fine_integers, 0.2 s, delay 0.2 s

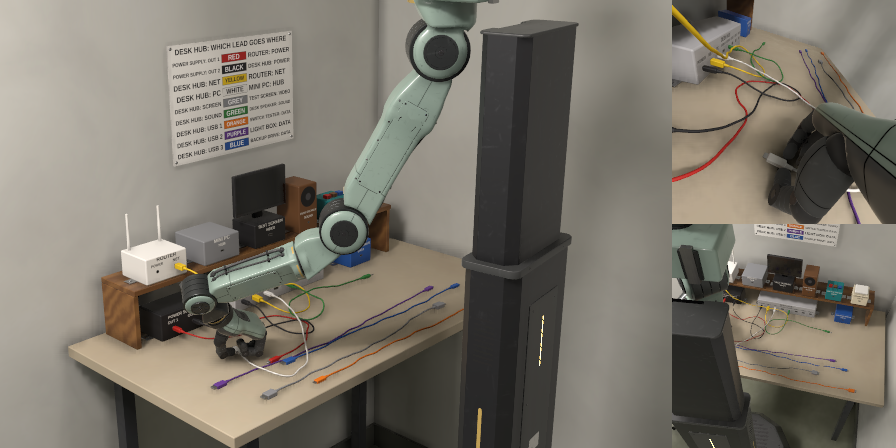R 500 147 776, 28 -13 -95, -41 -91 0, 6, tips 23 39 128, 24 75 130, 8 52 90, -13 48 80. Base. Camera -857 1601 1760, 56 -76 -32, -80 -59 0
50046,14704,77641,29713,-6404,4755,579,2270,3859,12753,2374,7474,12979,810,5222,8965,-1345,4823,7961,0,0,0

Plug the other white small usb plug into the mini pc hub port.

49948,14651,77022,29694,-6400,4696,59,2187,4158,12848,2405,6813,13096,808,5226,8979,-1346,4848,7938,-2,0,0
